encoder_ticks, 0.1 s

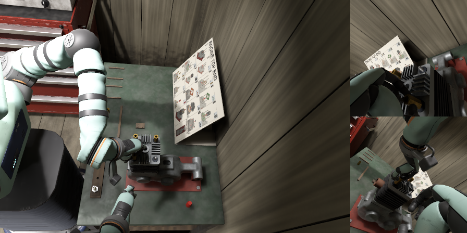R joints 70 80 -28 112 138 -79 5, 475 -185 1081, 7 20 -98, 36 91 21, 14, tips 14 20 91, 14 58 92, 6 36 62. L joints 139 27 -99 93 135 -115 164, 485 -30 1043, 3 3 -100, -77 -64 -5, 5, tips 14 -26 91, 15 -50 92, 5 -36 62. Torso joints 179. Base. Camera 512 -331 1797, 12 51 -85, 99 -2 13
2848,2960,1730,3321,3621,1155,2106,14,14,20,91,14,58,92,6,36,62,3634,2354,926,3101,3581,739,3918,5,14,-26,91,15,-50,92,5,-36,62,179,0,0,2048

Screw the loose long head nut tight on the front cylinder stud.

2851,2958,1729,3321,3619,1155,2109,14,14,20,91,14,58,92,6,36,62,3743,2253,756,2978,3787,773,3974,3,15,-28,89,16,-48,90,5,-36,62,179,0,0,2048
